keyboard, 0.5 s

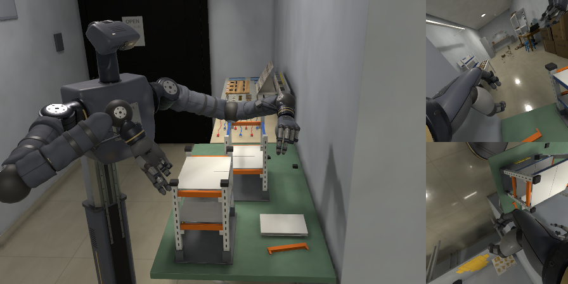R -152 467 912, 58 51 -64, 8 75 66, 40, tips 15 19 124, 24 74 125, 6 74 126, -10 40 66, -21 39 60. L 212 515 1234, -18 88 -44, -2 45 89, 39, tips 15 -20 124, 24 -74 125, 7 -74 125, -10 -40 66, -22 -39 60. Base. Camera 903, -1 36 93, 100 4 0

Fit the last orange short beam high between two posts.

L> d11 f93 s15 i13 q5 l4
